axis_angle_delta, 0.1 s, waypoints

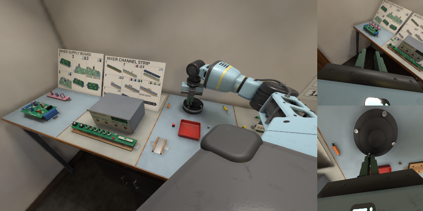R 468 -557 84, -1 -1 -100, -81 -59 1, 4. L 551 350 263, 85 -34 -41, -37 -93 0, 25. Base. Head -40 40. Camera 153 -55 534, 59 -49 -64, -64 -76 0

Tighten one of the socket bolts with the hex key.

right position: 0.0 0.0 -0.4; rotation: 0.00 0.00 1.00 15.5; gripper: 0.0
left position: 0.0 0.0 0.0; rotation: -0.90 0.02 0.43 0.6
head: 0.2 0.0
